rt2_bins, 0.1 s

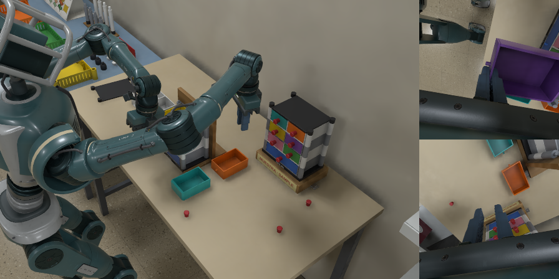R 543 -326 298, 0 0 -100, 31 95 0, 20. L 320 -106 180, -17 0 -99, 99 -1 -17, 2. Base. Camera -134 -1035 1088, 46 59 -66, 80 -60 2

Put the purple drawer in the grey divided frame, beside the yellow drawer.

0 128 128 128 128 128 128 208 134 128 126 129 127 128 255 128 128 128
